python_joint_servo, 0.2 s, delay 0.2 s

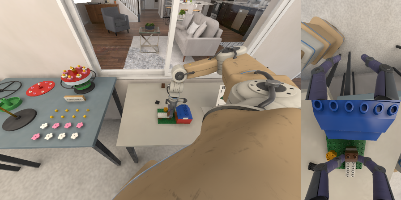R joints 76 70 -101 111 -68 -13 -8, 282 -416 62, -1 2 -100, -73 68 2, 25, tips 0 -20 145, 0 21 146. L joints 99 59 -114 130 -74 -8 22, 277 342 132, 0 0 -100, 73 68 0, 51, tips 0 34 146, 0 -33 146. Torso joints 491. Base. Head -42 48. Camera 79 -53 639, 49 -45 -75, -67 -74 0
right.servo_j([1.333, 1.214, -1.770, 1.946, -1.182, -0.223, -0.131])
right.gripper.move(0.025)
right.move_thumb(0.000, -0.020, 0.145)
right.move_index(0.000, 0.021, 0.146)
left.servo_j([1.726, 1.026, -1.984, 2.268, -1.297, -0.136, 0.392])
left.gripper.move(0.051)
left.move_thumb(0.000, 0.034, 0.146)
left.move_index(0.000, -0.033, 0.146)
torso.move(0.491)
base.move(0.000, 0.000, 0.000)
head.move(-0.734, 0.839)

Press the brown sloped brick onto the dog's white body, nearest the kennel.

right.servo_j([1.353, 1.224, -1.757, 1.969, -1.213, -0.211, -0.112])
right.gripper.move(0.038)
right.move_thumb(0.000, -0.029, 0.145)
right.move_index(0.000, 0.029, 0.146)
left.servo_j([1.727, 1.027, -1.984, 2.271, -1.298, -0.136, 0.394])
left.gripper.move(0.052)
left.move_thumb(0.000, 0.034, 0.145)
